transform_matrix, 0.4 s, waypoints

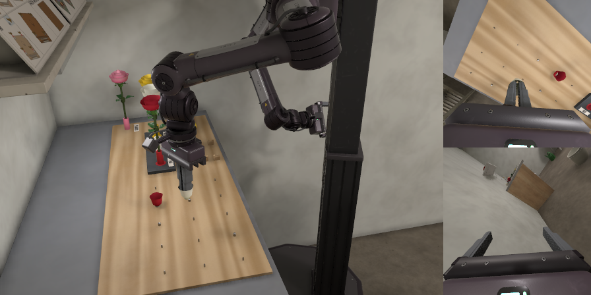R -102 -290 884, -82 -55 -18, -21 57 -79, 110. L 286 475 1022, 1 1 -100, 80 -60 0, 5. Base. Camera 13 1258 1552, 20 -86 -46, -98 -21 -4
right matrix: -0.532 -0.212 -0.820 -0.102 0.611 0.574 -0.545 -0.290 0.586 -0.791 -0.175 0.884; gripper: 0.110
left matrix: 0.601 0.799 0.005 0.286 0.799 -0.601 0.006 0.475 0.008 0.000 -1.000 1.022; gripper: 0.005
base: 0.000 0.000 0.000

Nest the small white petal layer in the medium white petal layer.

right matrix: -0.532 -0.212 -0.820 -0.102 0.611 0.574 -0.545 -0.290 0.586 -0.791 -0.176 0.884
left matrix: 0.602 0.799 0.003 0.331 0.799 -0.602 0.002 0.396 0.003 0.001 -1.000 1.070; gripper: 0.009
